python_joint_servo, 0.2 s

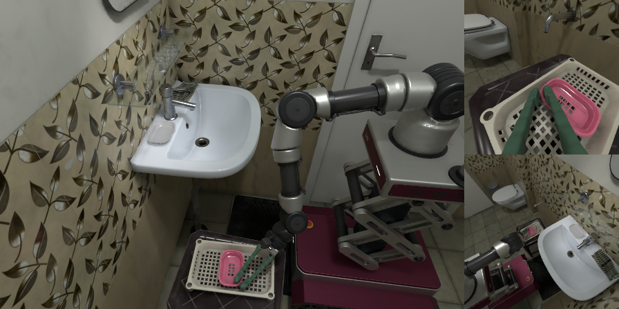R joints -5 93 31 97 -10 -47 119, 543 371 584, 55 56 -62, 81 -54 24, 8. Torso joints 178. Camera 522 764 1501, 10 -73 -68, -99 -13 0
arm.servo_j([-0.084, 1.616, 0.542, 1.691, -0.182, -0.822, 2.076])
arm.gripper.move(0.008)
torso.move(0.178)

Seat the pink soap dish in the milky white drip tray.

arm.servo_j([-0.076, 1.551, 0.555, 1.766, -0.143, -0.835, 2.061])
arm.gripper.move(0.000)
